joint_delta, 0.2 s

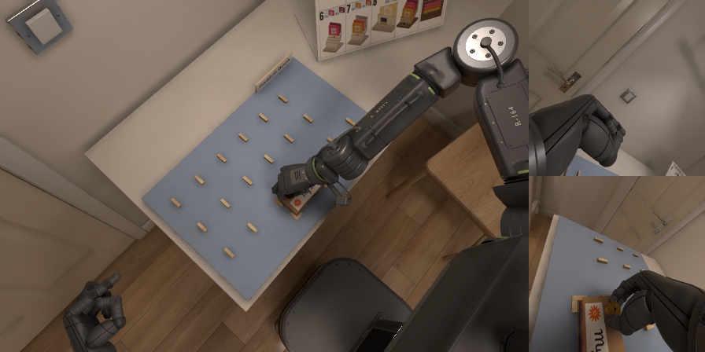R joints 103 39 -127 122 47 -33 58, 442 -59 46, 0 0 -100, 66 75 0, 16, tips 12 24 104, 20 52 105, 6 54 105, -8 33 49, -18 34 44. L joints 8 57 17 115 104 -41 60, 505 290 340, 25 -97 1, -97 -25 1, 0, tips 18 -37 67, 15 -40 105, 5 -37 63, -8 -34 56, -19 -32 50. Torso joints 708. Camera 342 179 868, 20 -26 -94, -74 -67 3

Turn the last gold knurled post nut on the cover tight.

R435498575533417316702485t502519493i498491497m499490496r499501499l500500500 L500500499500500500500500t500500500i500500500m500500500r500500501l500500501
